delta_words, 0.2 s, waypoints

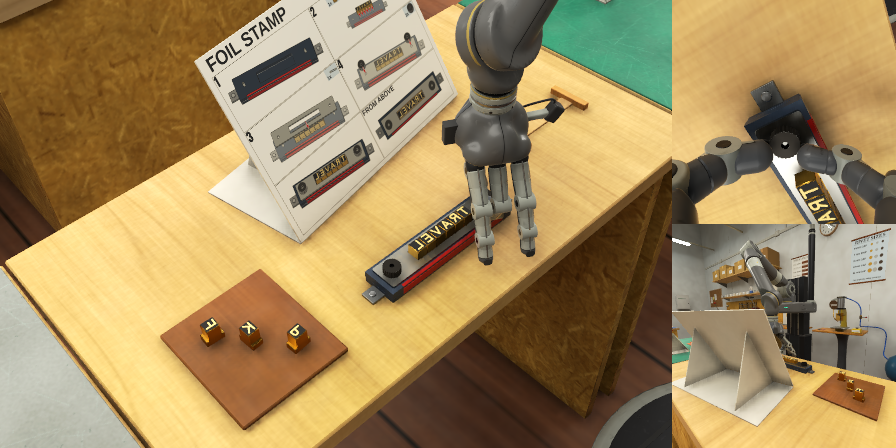R 158 848 849, -1 100 0, 19 0 -98, 18, tips 0 -21 157, 30 105 171, 0 21 159, -30 106 170. Camera 882, -5 72 69, 100 7 0

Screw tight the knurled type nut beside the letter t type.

R right 4 down 3 away 1 cw 8 close 15t500513492i500492504m500479488r500492505
